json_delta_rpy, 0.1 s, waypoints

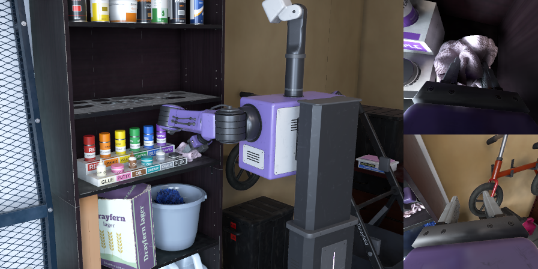R 461 -209 954, 99 -17 0, -17 -99 0, 55. L 665 39 893, 75 11 -66, 15 -99 0, 46. Base. Camera -1060 1059 1422, 83 -52 -22, -53 -85 0

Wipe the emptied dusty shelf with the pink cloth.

{"right": {"position": {"x": 1.5, "y": 0.0, "z": -0.7}, "rotation": {"roll": -0.1, "pitch": 0.0, "yaw": 0.0}}, "left": {"position": {"x": -4.9, "y": -0.1, "z": 29.8}, "rotation": {"roll": 0.7, "pitch": -5.0, "yaw": 0.0}, "grip": 0.31}}
